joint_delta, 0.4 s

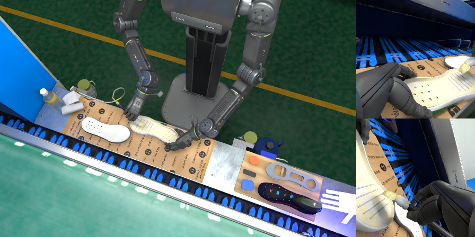R joints -3 30 -42 107 -36 -63 49, 434 -191 96, 29 -38 -88, 96 14 26, 10, tips 14 28 105, 19 52 105, 4 50 105, -10 46 102, -23 47 92. L joints 8 11 -29 66 80 -31 -18, 449 3 26, -13 -75 -65, -98 18 -1, 70, tips 13 2 105, 18 -80 106, 4 -81 106, -11 -80 102, -23 -78 91. Torso joints 854. Base. Camera 781 188 1252, -33 -14 -93, -34 94 -2

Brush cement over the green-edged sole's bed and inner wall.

R509318485385347422611490t498520492i498485494m500495498r500498499l500500500 L501499500497502497500485t499485501i500508501m500503500r500502500l498500501
